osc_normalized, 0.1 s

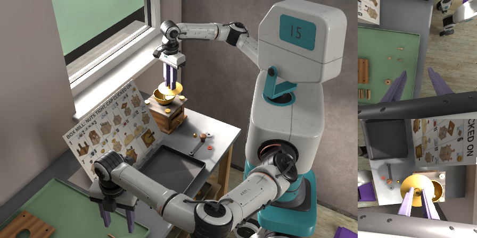R 500 -293 251, 1 -1 -100, 86 -52 1, 23. L 470 400 227, 0 0 -100, -100 3 0, 64. Base. Camera 137 1009 1215, 18 -74 -65, -97 -24 0

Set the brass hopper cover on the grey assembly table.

[-0.085, 0.100, -0.058, -0.008, 0.004, -0.066, 0.99, 0.000, 0.000, 0.000, 0.000, 0.000, 0.000, 0.00, 0.000, 0.000, 0.000]
